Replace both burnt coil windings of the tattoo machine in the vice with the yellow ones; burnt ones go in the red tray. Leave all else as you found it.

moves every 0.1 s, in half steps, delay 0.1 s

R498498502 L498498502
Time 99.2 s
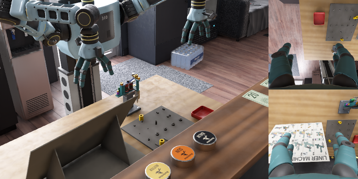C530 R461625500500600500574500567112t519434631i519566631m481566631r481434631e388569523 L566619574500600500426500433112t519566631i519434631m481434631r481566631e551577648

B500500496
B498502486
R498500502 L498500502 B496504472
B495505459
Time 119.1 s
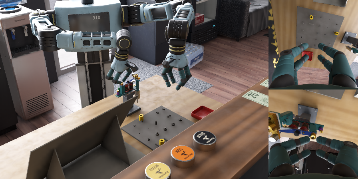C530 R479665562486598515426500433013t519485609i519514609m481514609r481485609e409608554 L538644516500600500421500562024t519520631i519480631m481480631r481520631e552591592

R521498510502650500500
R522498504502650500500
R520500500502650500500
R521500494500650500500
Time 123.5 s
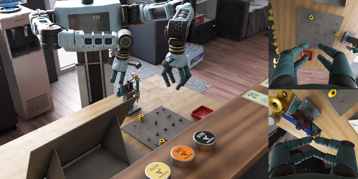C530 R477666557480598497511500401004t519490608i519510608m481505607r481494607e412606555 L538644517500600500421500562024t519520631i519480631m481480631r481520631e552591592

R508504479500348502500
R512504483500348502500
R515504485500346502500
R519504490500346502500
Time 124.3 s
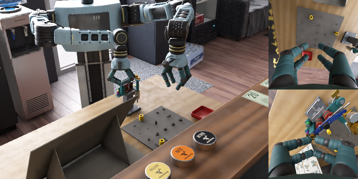C530 R482666552499598479600500499004t519490608i519510608m481506607r481494607e408603553 L538644517500600500421500562024t519520631i519480631m481480631r481520631e552591592

R484496505500582500500i500504500m500504499r500496499
R477496508500624500500i500503500m500506500r500494500
R477498514500642500500i500502501m500505501r500495501
R478498518500648500500t500500501m500504502r500496502
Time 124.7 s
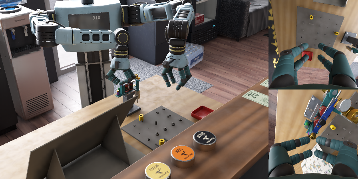C530 R480665553489598482586500450012t519486608i519514608m481511607r481488607e410603554 L538644517500600500421500562024t519520631i519480631m481480631r481520631e552591592

R480500520500650500500t500500501m500503502
R484500523500650502500m500502501r500498501
R490500525500650502500
R496498526500650502500
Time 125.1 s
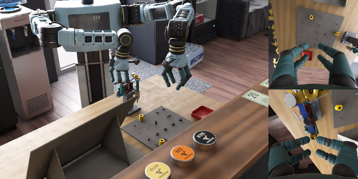C530 R477665557479598496520501402012t519486609i519514609m481514609r481486609e412605555 L538644516500600500421500562024t519520631i519480631m481480631r481520631e552591592

R500498526500650500500
R506498527500648500500
R508500523500650500500
R512500519500650500500
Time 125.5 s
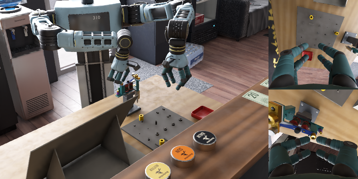C530 R478665561483598513442501419012t519486609i519514609m481514609r481486609e411607554 L538644516500600500421500562024t519520631i519480631m481480631r481520631e552591592

R517500518500650500500
R521498512500650500500
R521498508500650500500
R522498502502650500500
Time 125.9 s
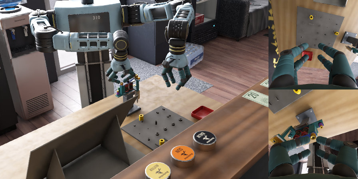C530 R481665563496598520402500479012t519486609i519514609m481514609r481486609e408608553 L538644516500600500421500562024t519520631i519480631m481480631r481520631e552591592

R520498498502650500500
R521498492502650498500
R517498487500650498500
R514498483500650500500
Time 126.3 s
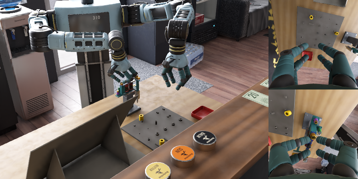C530 R486665562514598515425500566012t519486609i519514609m481514609r481486609e402606551 L538644516499600500421500562024t519520631i519480631m481480631r481520631e552591592

R510498481500650500500
R506498478500650498500
R502500478500650498500
R496500480500650498500
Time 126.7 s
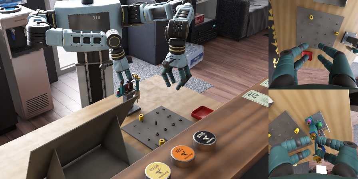C530 R488665558521598500499501600012t519486609i519514609m481514609r481486609e401601551 L538644517500600500421500562024t519520631i519480631m481480631r481520631e552591592

R490500479500650500500t500505500i500495500m500495500r500505500
R486502481500650500500
R481506482500642500500t500505500r500505500
R487506489500604498500t500500499i500500501m500495500r500505500
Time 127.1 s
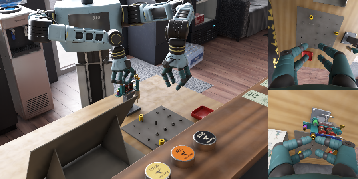C530 R486665554514598485573501569005t519490609i519510609m481510609r481490609e404597553 L538644517500600500421500562024t519520631i519480631m481480631r481520631e552591592

Rt500499500m500495500r500505500
R494506499498524500500m500495500r500505500
Rt500501500i500499500m500499499r500501499
Rt500503499i500497499m500498497r500502497
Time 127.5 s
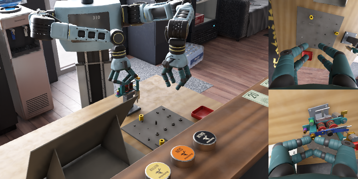C530 R485666553510598481588500548005t519489609i519510608m481507609r481493610e405596554 L538644517500600500421500562024t519520631i519480631m481480631r481520631e552591592

hold
hold
R503504506500452500500t500503499i500496498m500498498r500502498
R509504511500406500500m500497498r500503498
R513504517500368498500i500495498r500504498
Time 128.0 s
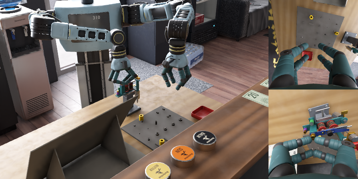C530 R486666553511598482582501557004t519490608i519510608m481506608r481494608e404597553 L538644517500600500421500562024t519520631i519480631m481480631r481520631e552591592

R510504523500354498500t500504498i500494497m500496497r500504497
R506504525500350498500r500505497
R502504526500348498500i500493496m500495496
R496504528500348498500m500495497
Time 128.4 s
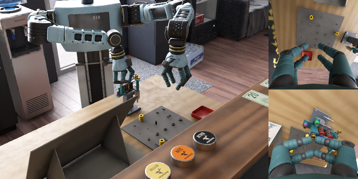C530 R488666557520598496519500598004t519490608i519510608m481506607r481494607e401601551 L538644516500600500421500562024t519520631i519480631m481480631r481520631e552591592

R492504527500348498500
R486506525500348498500
R482506522500348498500
R478506518502348498500
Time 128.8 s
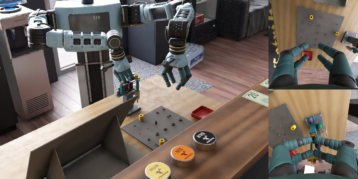C530 R487666561516598512440500580004t519490608i519510608m481506607r481494608e402606551 L538644517500600500421500562024t519520631i519480631m481480631r481520631e552591592

R475504514502348498500
R473504510502346500500
R472506504502346500500
R472506500502346500500
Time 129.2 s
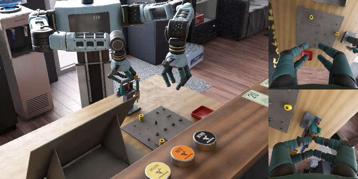C530 R483666563502598520400500509004t519490608i519510608m481506607r481494608e406608552 L538644517500600500421500562024t519520631i519480631m481480631r481520631e552591592

R472506494504348500500
R475506490504348500500
R479506484502348502500
R482506480502348502500
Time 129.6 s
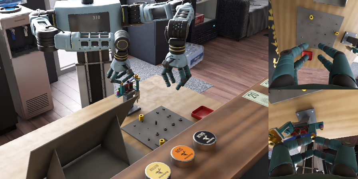C530 R479666562488598516420500440004t519490608i519510608m481506607r481494608e409608554 L538644517500600500421500562024t519520631i519480631m481480631r481520631e552591592

R486506479502348502500
R492506477502348502500
R496506476502348502500
R502506478500346502500
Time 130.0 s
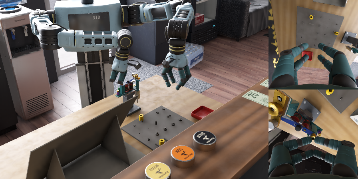C530 R477666558480598500501500400004t519490608i519510608m481506607r481494608e412606555 L538644517500600500421500562024t519520631i519480631m481480631r481520631e552591592

R508506479500346502500
R512506481500348502500
R515506485500348502500
R519506490500348502500
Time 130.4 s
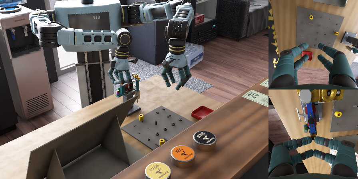C530 R479666554487598485575500434004t519490608i519510608m481506607r481494608e410604554 L538644517500600500421500562024t519520631i519480631m481480631r481520631e552591592

R521504494498354502500t500503499i500495498m500497498r500503498
R514500497498394502500t500501499i500498499m500499499r500501499
R506496501498446502500t500499500i500501500m500501500r500499500
R494496501500520500500t500497500i500503500m500503500r500497500
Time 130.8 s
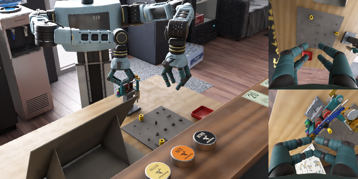C530 R482665552500598479600500499004t519490608i519510608m481506608r481494608e407603553 L538644517500600500421500562024t519520631i519480631m481480631r481520631e552591592

R484496505500582500500t500496500i500504500m500504500r500496500
R477498508500624500500i500503500m500506500r500494500
R477498514500642500500t500498501i500502501m500505501r500494501
R478498518500648500500m500504501
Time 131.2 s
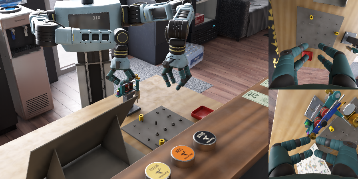C530 R480665553491598481591500458011t519486608i519513608m481511608r481489608e410603554 L538644516500600500421500562024t519520631i519480631m481480631r481520631e552591592

R480498520500648500500
R484500523500650502500
R490500525500650502500
R496500526500650502500
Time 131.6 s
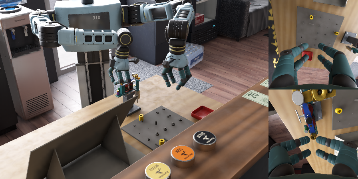C530 R478665556481598492541501409012t519485609i519514609m481514609r481486609e412604555 L538644516500600500421500562024t519520631i519480631m481480631r481520631e552591592

R500500526500650500500
R504498524500650500500
R508498523500650500500
R512498519500650500500
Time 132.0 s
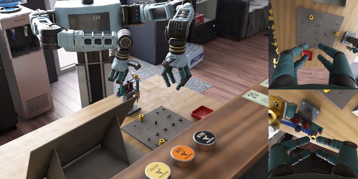C530 R478665560482598511450501413013t519485609i519514609m481514609r481486609e411607554 L538644517500600500421500562024t519520631i519480631m481480631r481520631e552591592

R519500518500650500500
R521500512500650500500
R521498508500650500500
R522498502500650500500
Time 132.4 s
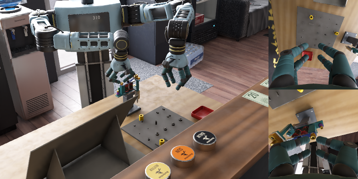C530 R481665563496598520402500479013t519485609i519514609m481514609r481486609e406608553 L538644516500600500421500562024t519520631i519480631m481480631r481520631e552591592

R520498498502650500500
R521498492502650498500
R517498487502650498500
R514500483500650498500
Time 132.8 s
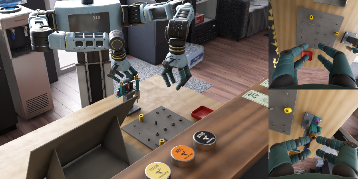C530 R486665562512598517419500558013t519485609i519514609m481514609r481486609e402606551 L538644516499600500421500562024t519520631i519480631m481480631r481520631e552591592

R510500481500650500500
R506498480500650500500
R502498478500650500500
R496498478500650498500
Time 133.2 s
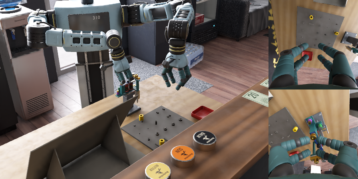C530 R488665558520598502489500599013t519485609i519514609m481514609r481486609e401601551 L538644516500600500421500562024t519520631i519480631m481480631r481520631e552591592

R490500477500650498500t500505500i500495500m500495500r500505500
R484504480500650498500
R481508484500642500500t500505500
R485506491500604500500t500505500i500501500m500495500r500505500
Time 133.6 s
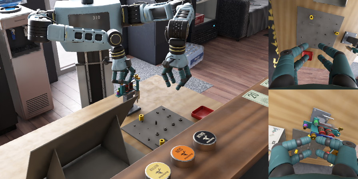C530 R486665554516598486566500575006t519489609i519511609m481510609r481490609e404596553 L538644517500600500421500562024t519520631i519480631m481480631r481520631e552591592

R490506495t500499500i500501500m500495500r500505500
Rt500499500
Rt500501499i500498499m500500499r500501499
R498504500498502500500t500503499i500496499m500498497r500502497
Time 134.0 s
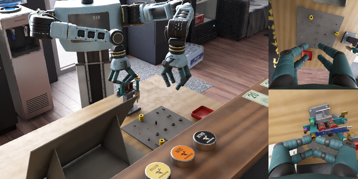C530 R485666553510598482588500548006t519489608i519512608m481507609r481493609e405595554 L538644517500600500421500562024t519520631i519480631m481480631r481520631e552591592

hold
hold
hold
R505504507500454500500
